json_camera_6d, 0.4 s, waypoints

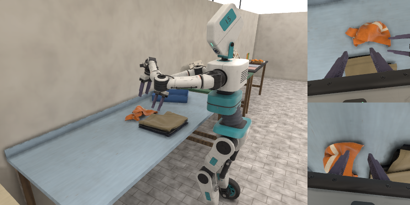R 17 49 1728, -33 94 7, 70 30 -65, 60. L -78 -68 1522, -24 84 49, 58 -28 76, 70. Base. Camera 1486, -1 -94 -34
{"right": {"position": [0.017, 0.049, 1.728], "rotation": [0.637, 0.165, 0.753, 0.696, 0.297, -0.653], "gripper": 0.060}, "left": {"position": [-0.078, -0.068, 1.522], "rotation": [-0.775, -0.471, 0.421, 0.584, -0.281, 0.761], "gripper": 0.070}, "base": [0.000, 0.000, 0.000]}

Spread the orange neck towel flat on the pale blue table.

{"right": {"position": [0.016, 0.080, 1.737], "rotation": [0.638, 0.167, 0.752, 0.694, 0.299, -0.655], "gripper": 0.060}, "left": {"position": [-0.077, -0.068, 1.522], "rotation": [-0.775, -0.471, 0.421, 0.585, -0.281, 0.761], "gripper": 0.070}, "base": [0.000, 0.000, 0.000]}
